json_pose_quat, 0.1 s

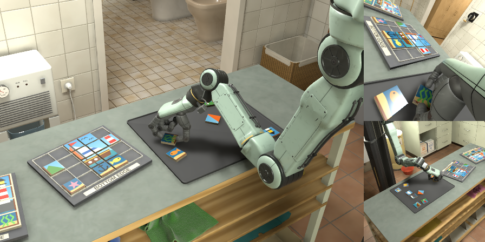R 588 -122 16, -3 12 -99, 96 29 1, 25, tips 22 25 129, 22 86 131, 8 53 86, -13 49 77. Base. Camera -22 860 891, 41 -71 -57, -85 -52 4
{"arm": {"position": [0.588, -0.122, 0.016], "rotation": [0.046, -0.595, -0.801, -0.038], "gripper": 0.025, "thumb": [0.022, 0.025, 0.129], "index": [0.022, 0.086, 0.131], "middle": [0.008, 0.053, 0.086], "ring": [-0.013, 0.049, 0.077]}, "base": [0.000, 0.000, 0.000]}

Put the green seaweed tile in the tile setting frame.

{"arm": {"position": [0.592, -0.110, 0.034], "rotation": [0.046, -0.616, -0.786, -0.040], "gripper": 0.010, "thumb": [0.023, 0.034, 0.127], "index": [0.024, 0.078, 0.128], "middle": [0.008, 0.053, 0.083], "ring": [-0.013, 0.049, 0.074]}}
